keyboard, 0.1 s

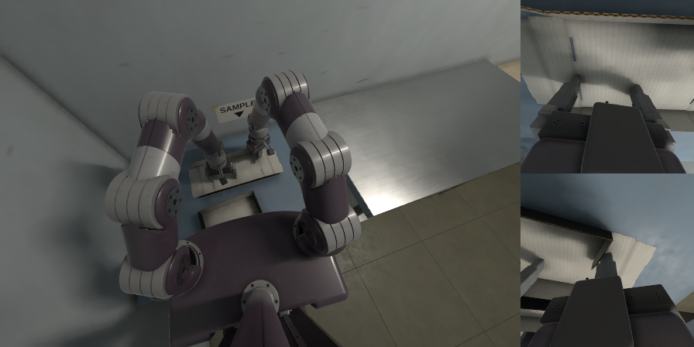R -9 736 480, 0 100 0, 72 0 70, 0. L -165 755 374, 0 100 0, 99 0 17, 94. Base. Camera 769, 0 89 46, 100 0 0

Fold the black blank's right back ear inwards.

R> a11 f2 e4
